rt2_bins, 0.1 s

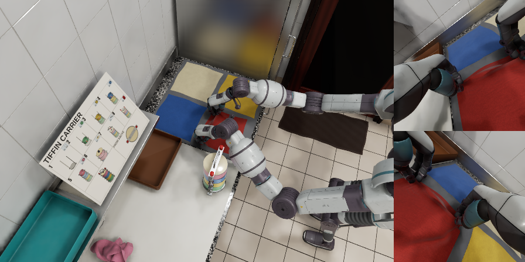R 920 -89 21, 0 0 -100, 97 24 0, 0, tips 22 50 154, 30 68 155, 5 61 155. L 912 104 20, 1 0 -100, -100 -5 -1, 0, tips 23 -56 152, 30 -75 153, 5 -64 154. Base. Camera 621 890 1519, 20 -47 -86, -92 -39 0

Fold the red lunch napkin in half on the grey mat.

0 128 128 130 129 127 128 254 128 128 128 128 128 128 128 128 128 127 128 131 128 127 128 255 128 128 128 128 128 128 128 128 128 128 128 128
